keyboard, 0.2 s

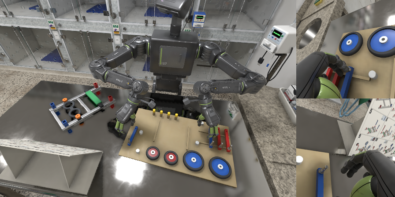R -100 639 458, 0 100 -2, -72 -2 -69, 46, tips 15 16 124, 24 77 125, 6 78 125, -10 41 66, -22 39 60. L 294 644 448, 1 100 1, -45 0 89, 62, tips 15 -8 124, 24 -85 125, 6 -85 125, -10 -40 66, -21 -39 59. Base. Camera 725, 1 69 73, 100 -1 0

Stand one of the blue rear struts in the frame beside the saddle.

R> a2 L> a2
